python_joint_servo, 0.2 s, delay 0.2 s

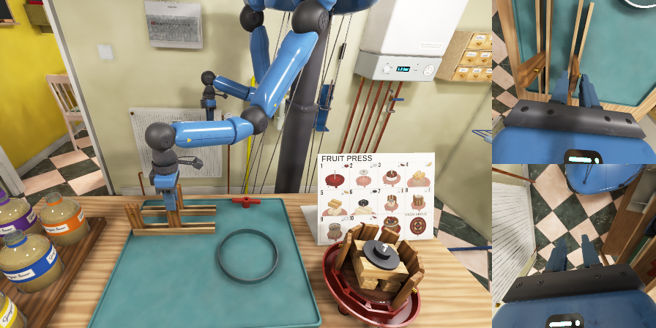R joints 14 -22 133 0 -111 -14, 285 -267 135, 0 0 -100, 0 100 0, 30. L joints 15 30 71 0 -101 -35, 592 355 133, 0 0 -100, 33 94 0, 24. Torso joints 765. Base. Camera 625 925 617, -37 -76 -53, -91 41 5
right.servo_j([0.245, -0.376, 2.318, -0.001, -1.942, -0.244])
right.gripper.move(0.030)
left.servo_j([0.264, 0.520, 1.243, -0.002, -1.765, -0.603])
left.gripper.move(0.024)
torso.move(0.765)
base.move(0.000, 0.000, 0.000)

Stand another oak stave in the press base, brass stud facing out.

left.servo_j([0.265, 0.521, 1.240, -0.002, -1.764, -0.603])
left.gripper.move(0.000)
